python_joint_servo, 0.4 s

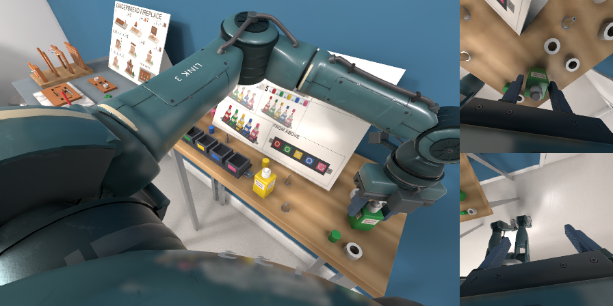R joints 119 80 -82 127 -63 115 -127, 287 -326 242, 0 0 -100, 0 -100 0, 110. L joints 99 9 -104 89 100 -77 111, 432 -27 50, -1 0 -100, 53 -85 0, 51. Torso joints 363. Base. Camera 90 54 433, 52 47 -72, 67 -75 0
right.servo_j([2.076, 1.399, -1.438, 2.217, -1.093, 2.002, -2.212])
right.gripper.move(0.110)
left.servo_j([1.727, 0.153, -1.823, 1.561, 1.741, -1.345, 1.930])
left.gripper.move(0.051)
torso.move(0.363)
base.move(0.000, 0.000, 0.000)

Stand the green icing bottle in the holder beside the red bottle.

left.gripper.move(0.035)
